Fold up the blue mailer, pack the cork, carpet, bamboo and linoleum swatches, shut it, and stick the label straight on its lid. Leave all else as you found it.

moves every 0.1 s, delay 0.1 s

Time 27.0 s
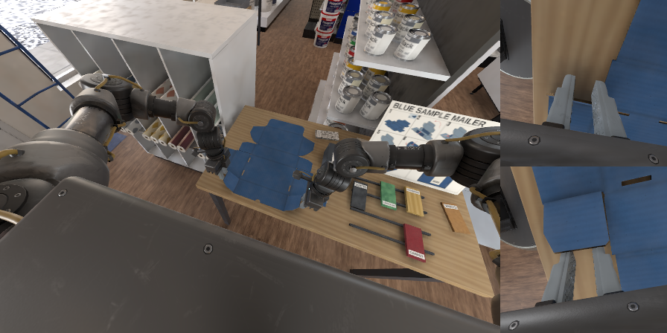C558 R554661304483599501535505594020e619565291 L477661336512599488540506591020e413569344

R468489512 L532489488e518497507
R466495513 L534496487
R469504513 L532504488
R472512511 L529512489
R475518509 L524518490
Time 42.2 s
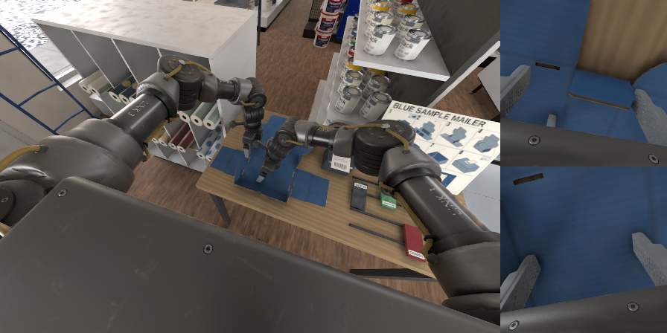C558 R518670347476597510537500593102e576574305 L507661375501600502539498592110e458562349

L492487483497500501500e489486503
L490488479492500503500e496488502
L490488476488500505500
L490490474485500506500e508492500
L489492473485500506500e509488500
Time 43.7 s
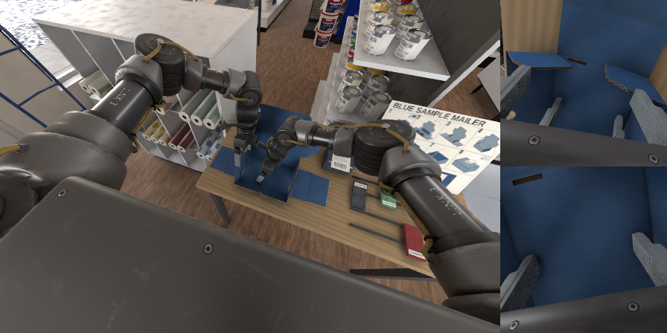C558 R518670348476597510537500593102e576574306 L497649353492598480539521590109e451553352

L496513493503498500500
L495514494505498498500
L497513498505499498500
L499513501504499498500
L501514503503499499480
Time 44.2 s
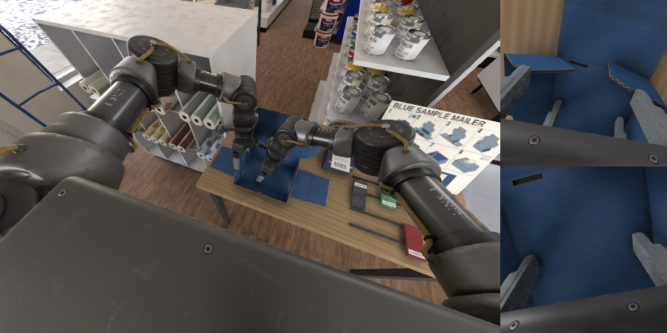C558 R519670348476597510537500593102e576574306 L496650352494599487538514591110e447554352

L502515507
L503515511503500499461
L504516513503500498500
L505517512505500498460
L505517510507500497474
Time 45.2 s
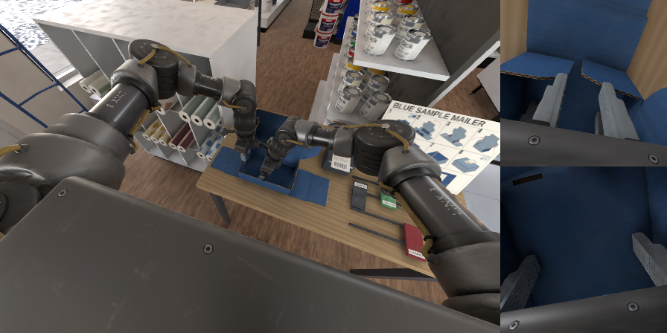C558 R519670348476597510537500593102e577574306 L500653358500600501538499593036e446556352

L503516503508500497500
L502516503504500498500
L501516502501500499500
hold
L499516502
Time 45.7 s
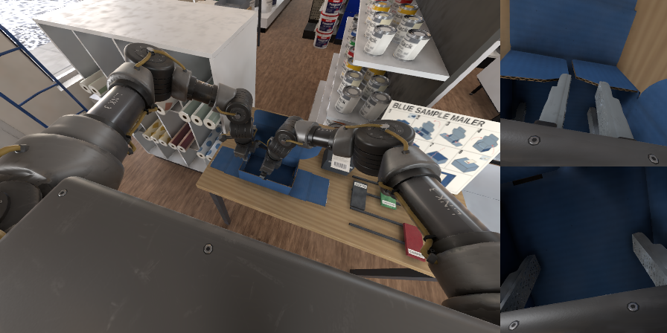C558 R519670348476597510537500593102e576574306 L501654359507598518537481591029e443557352

hold
hold
R510488495500500500491
R521469490499500499477
R533458488499500497500
R539461484498500495471e537465498
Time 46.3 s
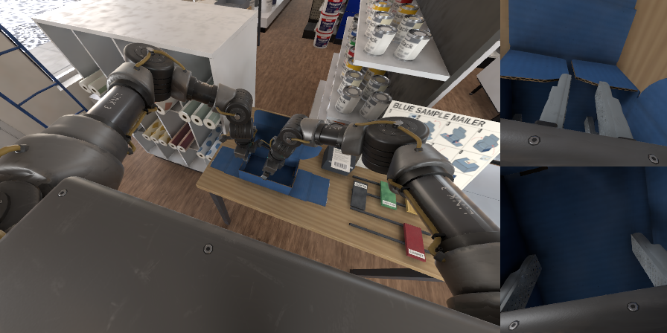C558 R522664345476597510537500593092e583570306 L501654358507598518537481591028e444557352

R543465482497500494500e537465495
R546469482497500493481
R550479481497500494500
R553489481497501496481
R555500482
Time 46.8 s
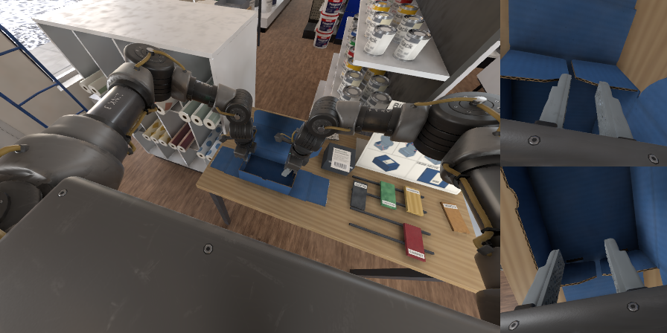C558 R541648336485599507537499593046e602555303 L501654358507598518537481591028e443557352

R556507482498500499490e545497476
R555515483498501498500e538501477
R554519484498502496500
R552525486497503495500
R552529488497503494500
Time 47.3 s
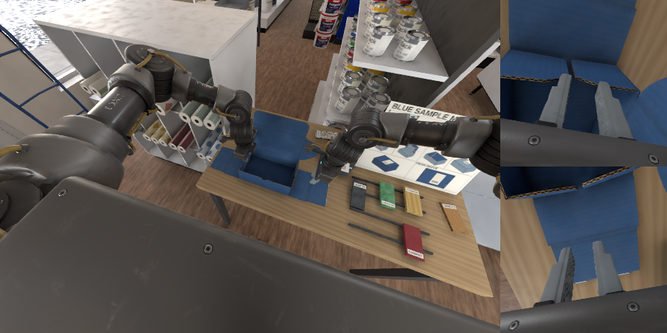C558 R570651325490599505539500592022e622556291 L501655358507598518537481591028e443558352

R551532489497503493500
R547530490497503493497
R531520494497503495497
R513509499499501498497
hold
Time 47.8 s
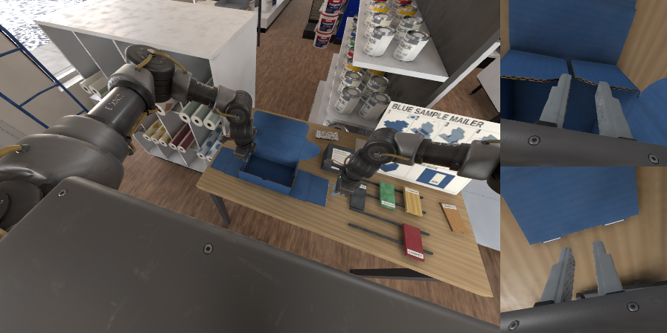C558 R591664318499600501543500590022e630562283 L501655358507598518537481591028e443558352

hold
hold
hold
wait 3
R500503505e497497504
R500504506e496497505
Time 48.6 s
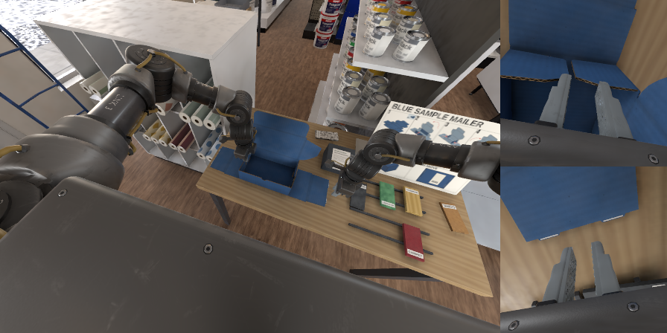C558 R593664317500600501544499590019e631562283 L501655358507598518537481591028e443558352

R500503507e497501503
R500502504e499500501
Re499500501
hold
hold
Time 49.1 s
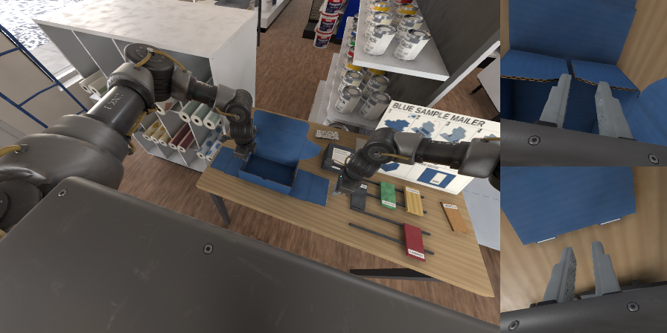C558 R593664318500600501544499590019e630561284 L501654358507598518537481591028e443557352

R500512502499501500500
R499522502
R499523502
R499516504
R496508505
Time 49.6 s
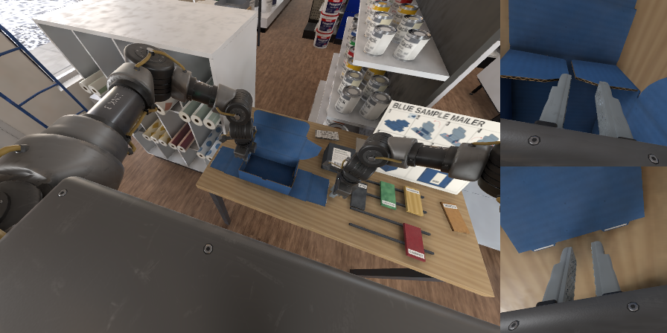C558 R592670318500600500544500590019e628565285 L501654358507598518537481591028e443557352

R493504506
R493503506
R495502505
R497501504495500502500
R497498504491500504500
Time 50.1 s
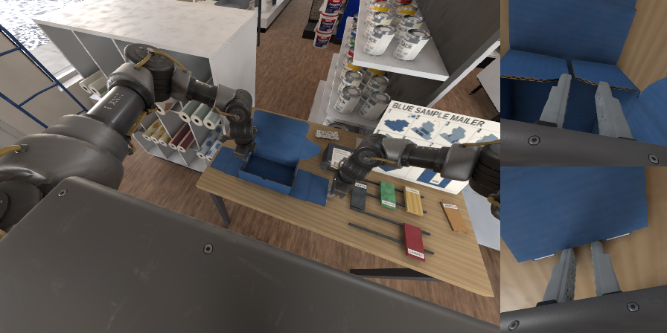C558 R591671319500600500544500590019e627566286 L501655358507598518537481591028e443557352

R497496504487500506500
R497494504486499506500
R497493505490494505500
R497492505497489505500
R495491505505490507500
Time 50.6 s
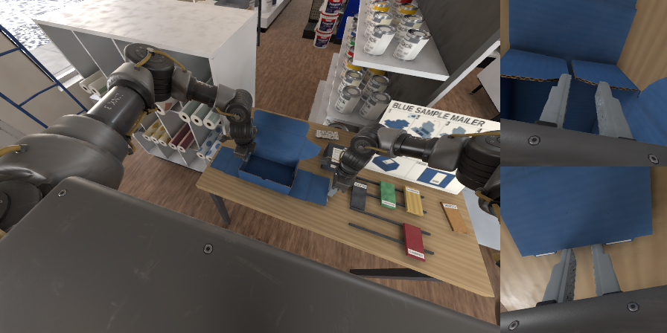C558 R590669319494598483542519589019e621565290 L501654358507598518537481591028e443557352

R493489506510496510500
R489487507514499512500
R486486509517499513500
R483484510518499513500
R481484511517498514500e527500470
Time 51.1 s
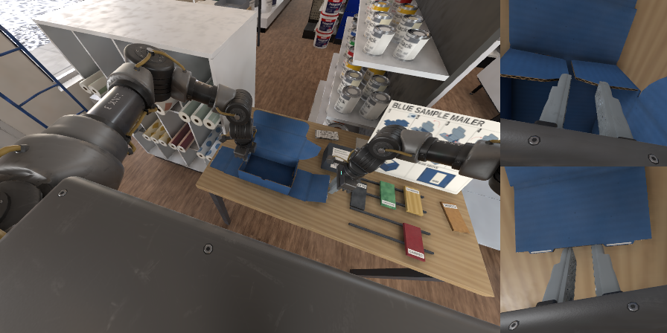C558 R588663320480598498530508595019e633563281 L501655358507598518537481591028e443557352

R480485512515497513500
R481486512514495512500
R481487512513494508500
R483491511512493503500 L498515503
R486506509510493501500
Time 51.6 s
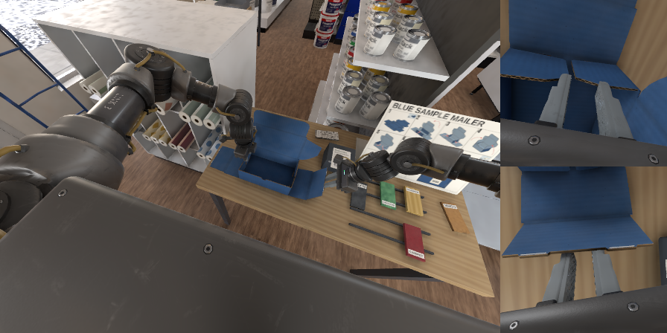C558 R579655325461590522525488596019e642564269 L501655358507598518537481591028e443557352

R491522507508494501500
R495529505508494501500
R496525506509493498511
R494510506511486492500
R491495507514480486531e495490511
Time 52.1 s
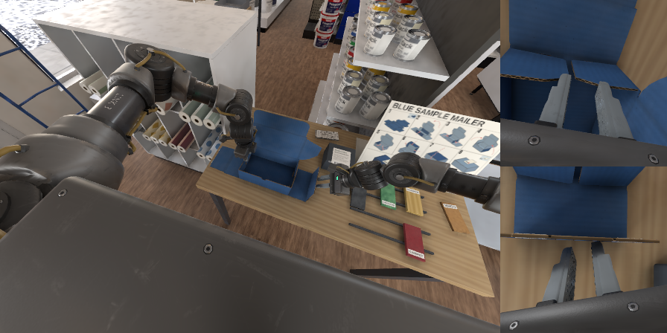C558 R575661327458585531516473595019e642571267 L501655358507598518537481591028e443557352

R490486508517475481500
R490487508519473479525
R489490510519472479500
R488492514519472480511
R486495517519472480500 L497516502
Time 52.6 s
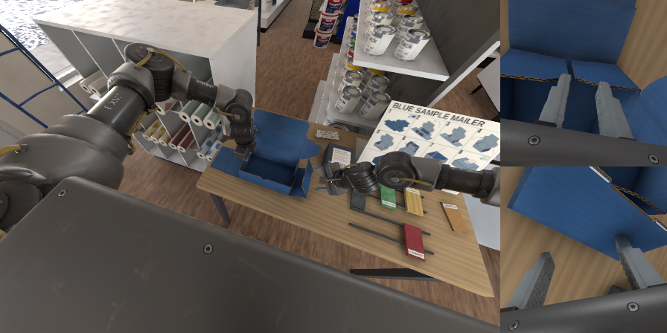C558 R571657328469586541471450582068e639567272 L501654358507598518537481591029e443557352

R483495520519474482494e488499514
R481495522519477483500e486501515
R479495522517481485480
R477496519512490490500
R479498514507498495500
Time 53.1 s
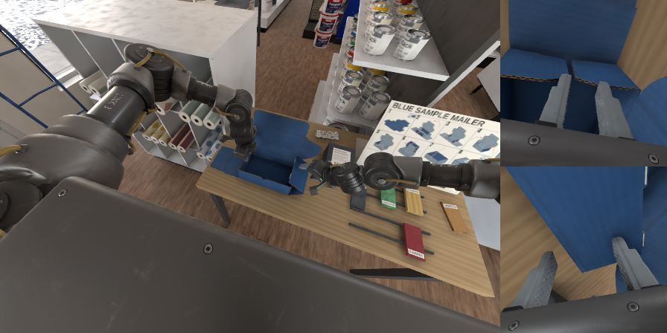C558 R562653338475578558424447537055e633566280 L501654358507598518537481591028e443557352

R486500509
hold
hold
hold
R489506504498500496497
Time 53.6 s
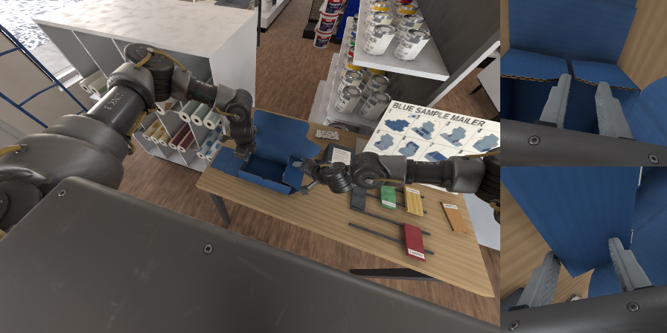C558 R557652340477575562420449532054e629568283 L501654358507598518537481591028e443557352

R479510504496500490503
R477513505494500485500
R485515505493501481500
R493516505492501478500e437493535
R498517504491500476491e432494531
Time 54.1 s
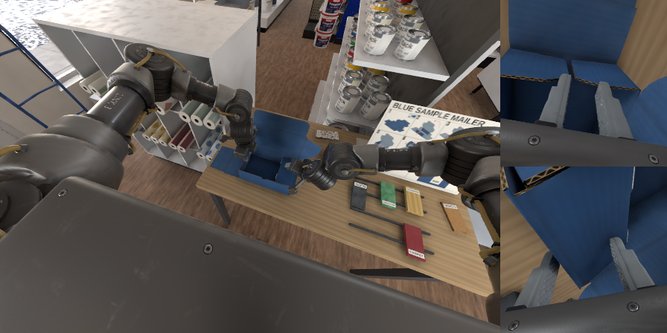C558 R550656341491581557413465535057e613567295 L501654358507598518537481591029e443557352

R502517503490500476500
R505516502491501478484
R507515500492501480500
R508514500493500484490
R508510500496500491483
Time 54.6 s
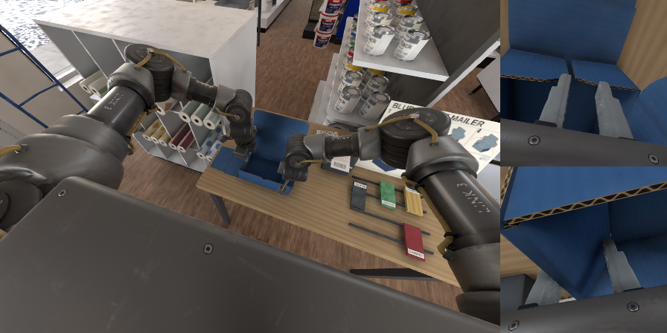C558 R551662341523586545408504538042e585567307 L501655358507598518537480591029e443557352

R505507501499500498490
R505507501500501502490
R505507501501501503490
R506508501501501504490
R506508501501501504490
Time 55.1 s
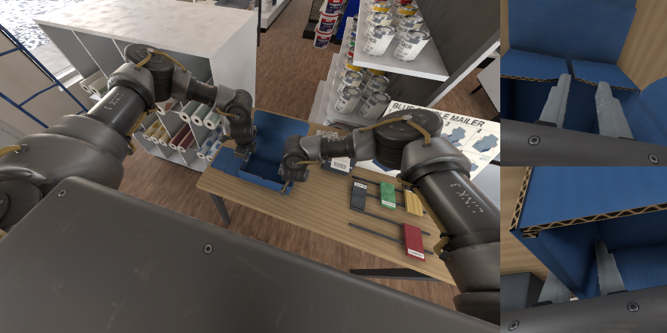C558 R553663340524586545407506537024e586568306 L501655358507598518537480591029e443557352

R505508501500501503490
R506508501499501501491 L498515502
R505508501499501500492
R504508502498501499493
R503508502498501498494
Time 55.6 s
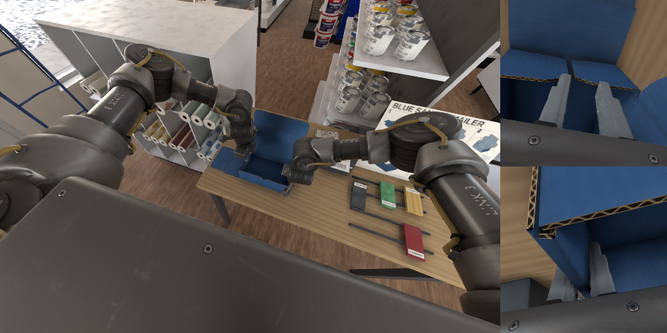C558 R554663340517586548407498538011e593568304 L501655358507598518537480591029e443557352

R502508502498500498495
R502508502499500499495
R502508502499500499495 L498515502
hold
hold
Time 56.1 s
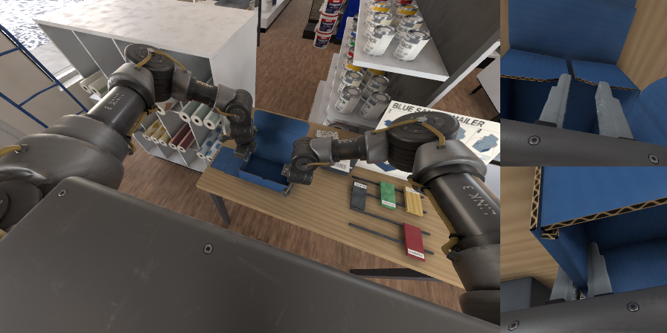C558 R554663340519586547407500538009e591568305 L501655358507598518537480591029e444557352

R501511503499500500508
R501515503
R501517503
R501515503
R502515503
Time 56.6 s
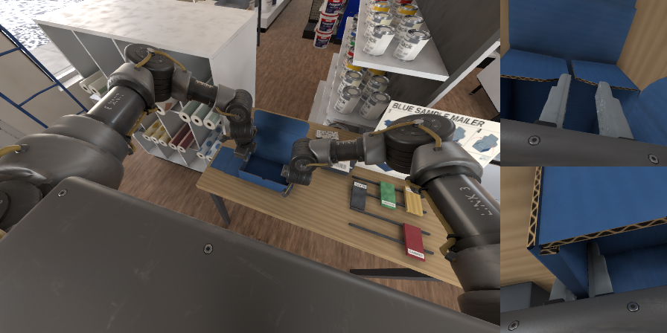C558 R554666340519587545407500538010e591569305 L501655358507598518537480591029e443557352

R502516503
R502517504
R502518504 L497513502496500501493
L496500500490500504500e505493501
R503517505 L490487498484500507492e505482501
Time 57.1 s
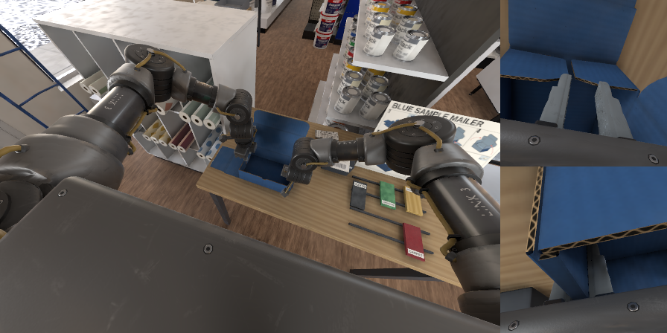C558 R554667339517589542407500538010e592570305 L501654359507598517537481591024e443558353

L475482501485500506500
L458485509491500503500
R503515506 L446502515
L444514521498498501500
L448524524499497500500
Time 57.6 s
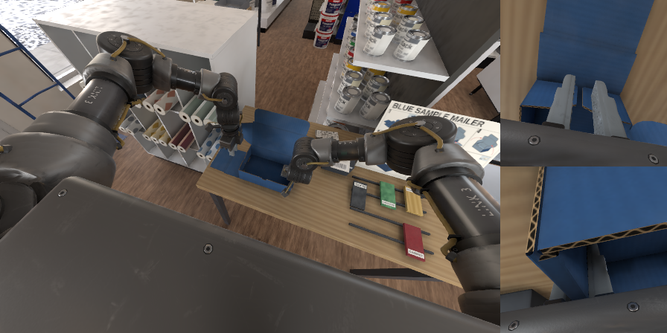C558 R554667339517589541407500538010e592570304 L486649360500600501538499593020e433551352

L452528525499496500500e470511494
L453531526500496500500
L457530525500497500500
L472521517500498500500
L489510509
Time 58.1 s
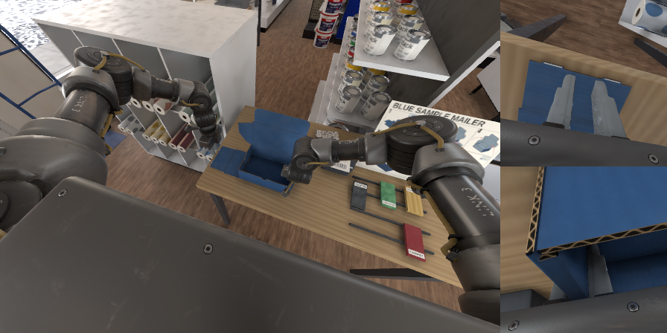C558 R554667339517589541407500538010e592570304 L460663372500600500532500595020e418557348

hold
hold
hold
hold
L502502504
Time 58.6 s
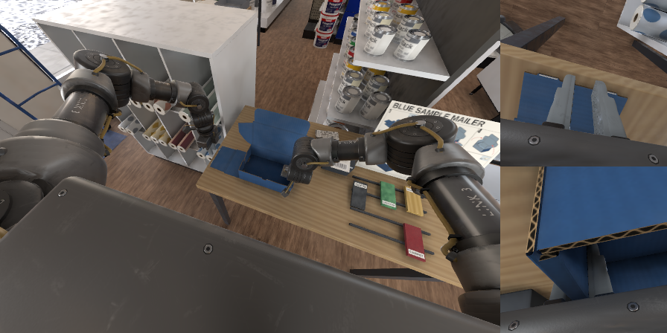C558 R554667339517589541407500538010e592570304 L458664373500600500532500595020e416559348

L503503505
hold
hold
hold
L500512501500499501500
L500522500
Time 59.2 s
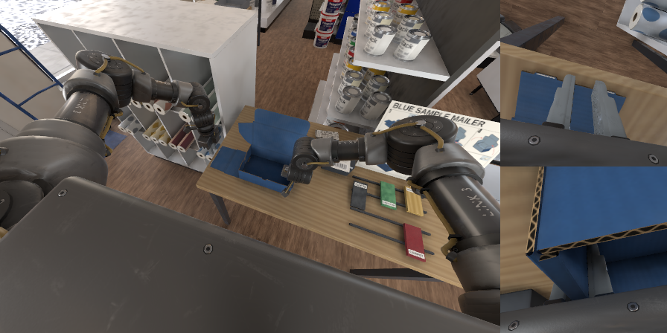C558 R554667339517589541407500538010e592570304 L459664373500600500532500595020e417559348

L500524500499499500500
L501516501
L505508501
L509504500
L509503500
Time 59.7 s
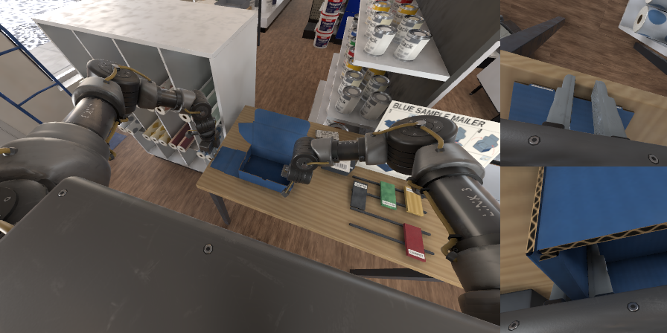C558 R554667339517589541407500538010e593570304 L459671373500600500531500595020e419564348

L506503501499500500500
L506501501495500501500
R503515506 L506499501490500503500
L506497501486500505500
L507494501485501505500
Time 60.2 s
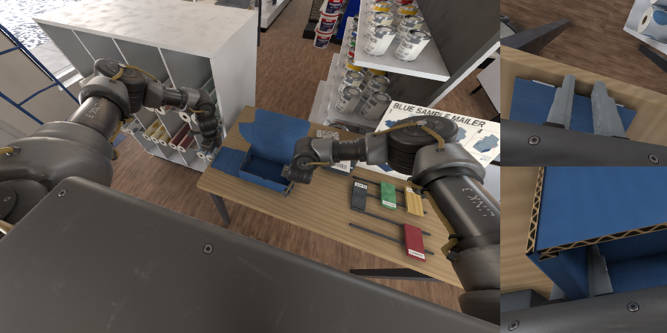C558 R554667339517589541407500538010e593570304 L460671372497600494531506595020e424564349

L507492501489507502500
L508492501494512497500
L509491500499509490500
L510490499501504485500
L514488497502501481500e457489492
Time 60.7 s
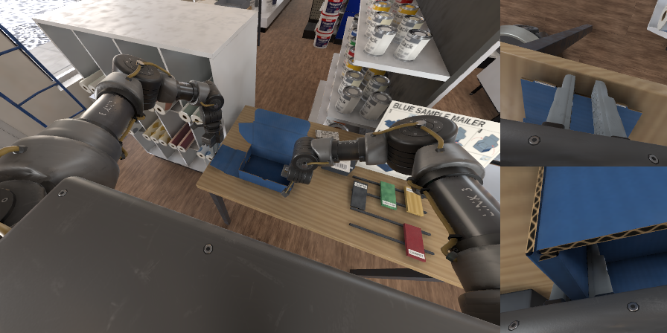C558 R554667339517589541407500538010e593570304 L461667372494598482541519589020e431562351

L518487496503502479500
L522485495503502477500
L524485494503503477500
L521487496502503480500
L519487496502505482500
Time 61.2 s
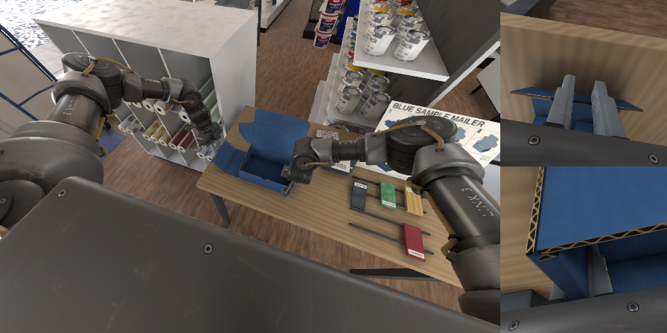C558 R554667339517589541407500538010e592570304 L467659370527595487546499589020e409559346

L520488496504506486500
L520491496507507489500
L516506498507507492500
L510522500505506493500
L507529501505506494500
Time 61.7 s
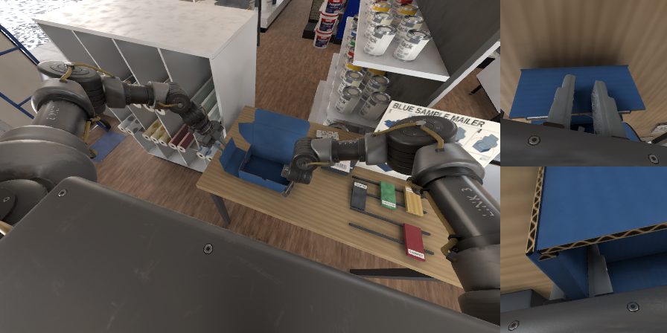C558 R554667339517589541407500538010e593570304 L476653367546588491552481584020e400561341

L506525501507508495510
L507510500514514498500
L509495499520520501530
L511487499526525502500e498485502
L512488500528526503525
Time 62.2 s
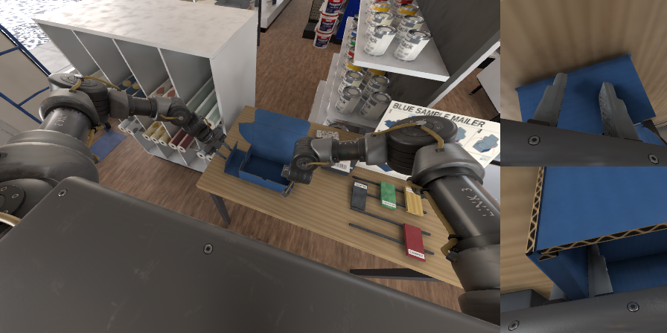C558 R554667339517589541407500538010e593570304 L479661366552586498566462565044e400566340

L514491500528528503500
L517492502527528502510
L521495503527528501500
L525496505526526500494
L528496504525523499500
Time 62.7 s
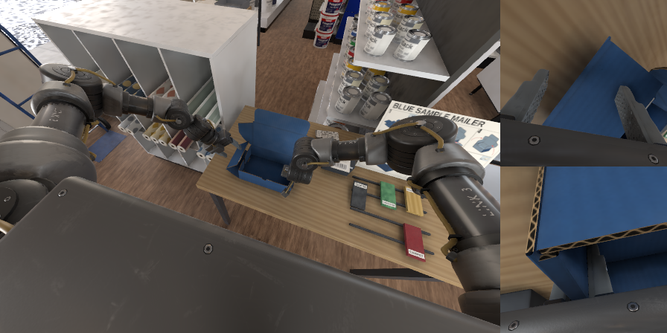C558 R554667339517589541407500537010e593570304 L486655365553583516584446506074e400562341

L529496503522518499481
L527497499515510499500
L524498496508503499500e513506505
L515500498503499499500e509502504
L507502500
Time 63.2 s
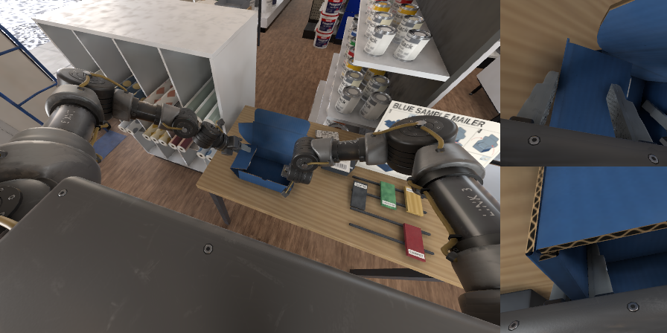C558 R554667339517589541407500537010e593570304 L499652364560576527580449468054e404565343

hold
hold
hold
hold
L509507495501500505496
L517511489503500510500
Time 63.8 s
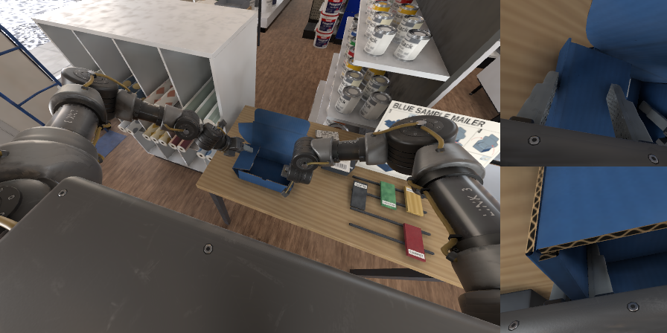C558 R554667339517589541407500537010e593570304 L500652364560575529580449468054e405565343

L519514489506500515500
L513516494508500518505
L507517499509500521500
L505518501508500523493
L501517504508500523500e568495509
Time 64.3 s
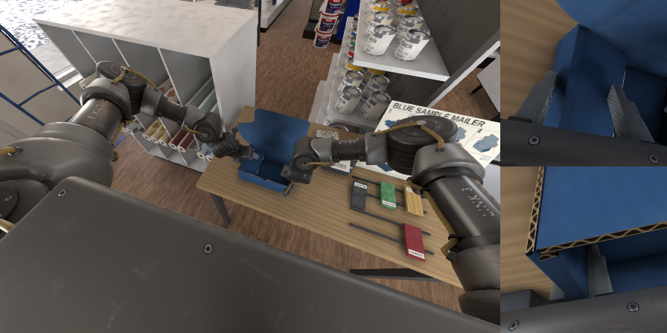C558 R554667339517589541407500537010e592570304 L505656359543582537588470464056e425565349

L498516505508500521485e563497504
L494515506508499519500e555503499
L494514506506500517490
L495510506503500510483
L498507504500500502490
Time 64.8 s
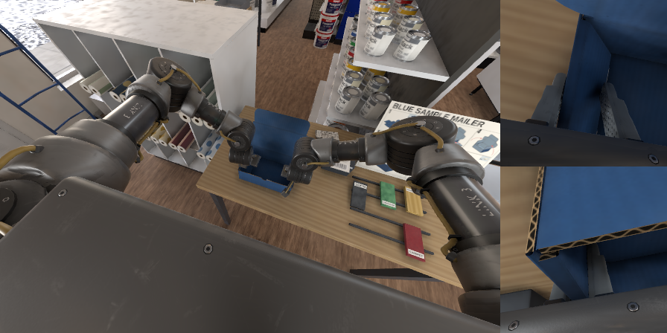C558 R554667339517589541407500537010e593570304 L504663360513586550593508463038e452565351

L499506504498500498490
L499507504498499497490
L498507504498499496490
L498507504497499496490
L497507504498499497490
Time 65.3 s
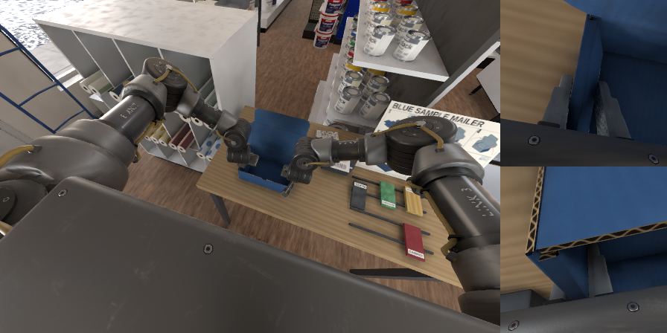C558 R554668339517589541407500537010e593570304 L502664361515586548592505462024e447565351

L498507504499499498490
L498507504499500500490
L499507504500500501491
L499507504500500502492
L500507503500500502493
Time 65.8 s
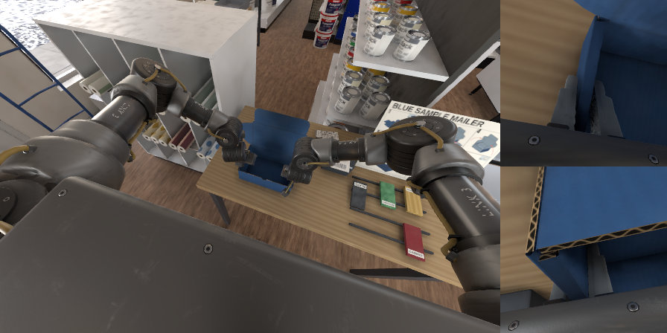C558 R554668339517590541407500537010e593570304 L502664361520586546593499462014e441565351

L501507503499500502494
L502507502499500501495
L502509502499500501497
L502512502
L502515502
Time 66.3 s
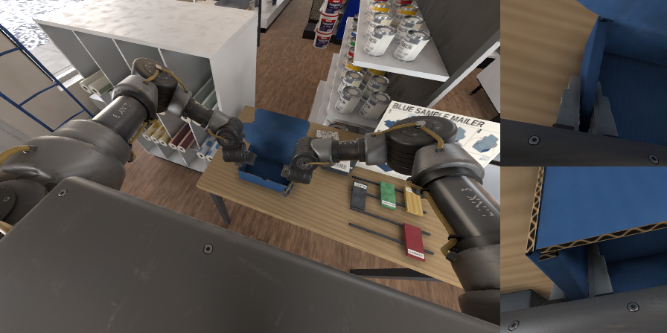C558 R554668339517590541407500537010e593570304 L501664362519586547593500463009e442565351

L503518502499500500507
L503518502
L503517503
L503518503
L503519504
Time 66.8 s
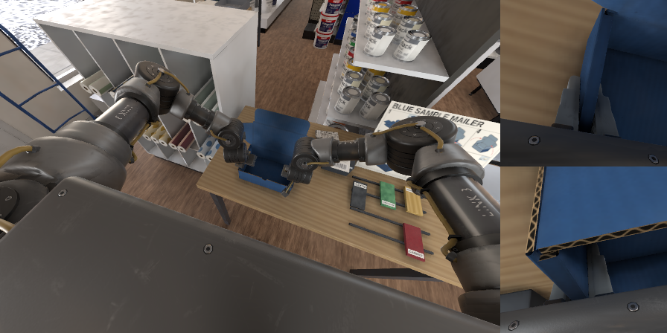C558 R554668339517590541407500537010e593570304 L501666362517588545593500463010e442567351

hold
L504517505
L504517505
hold
hold
R504506506507501497521 L504509505504501498521
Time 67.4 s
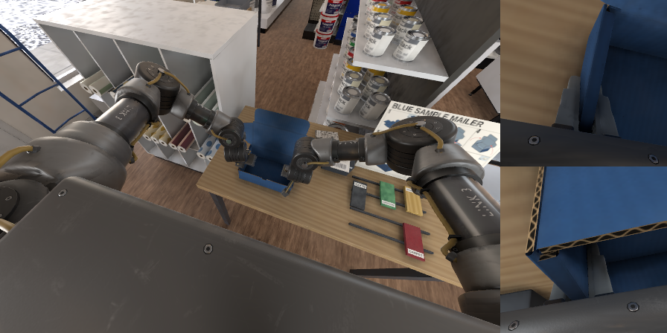C558 R554668340517590541407500538010e593570305 L501667361517589543593501463009e442567352

R503495504506501498500 L503498502
R499473495505502500500e497483504 L498476493503499497500e496483502
R495452483502505503511e499462507 L493453483499495496504e494465504
R496444474495513511500e516454502 L488444479489487495500
R504451473489522519513 L484450482479478494494
